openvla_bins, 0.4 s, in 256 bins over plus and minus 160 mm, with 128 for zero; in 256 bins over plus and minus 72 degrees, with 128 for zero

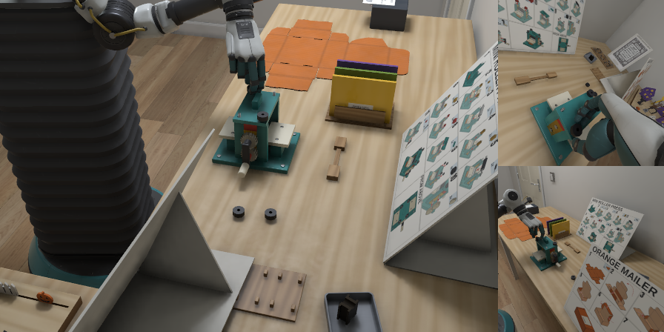R 8 -182 1188, 0 79 62, 23 60 -77, 26, tips 11 26 124, 24 66 125, 8 67 126, -10 42 57, -22 41 52. Base. Camera 720, -1 -79 -61

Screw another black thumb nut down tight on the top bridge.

128 128 127 127 62 76 82 131 129 128 128 128 128 127 128 128 128 128 131 129 127 132 128 128 128
